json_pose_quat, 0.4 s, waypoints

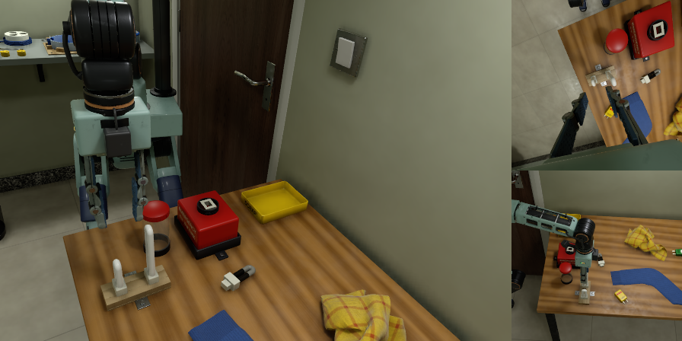R 652 -58 206, 0 -2 -100, -11 99 -2, 44. Camera 1152 -63 597, -77 37 -53, 37 92 11
{"arm": {"position": [0.652, -0.058, 0.206], "rotation": [0.001, -0.053, 0.999, -0.010], "gripper": 0.044}}

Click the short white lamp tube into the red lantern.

{"arm": {"position": [0.651, -0.071, 0.131], "rotation": [-0.002, -0.085, 0.996, 0.002]}}
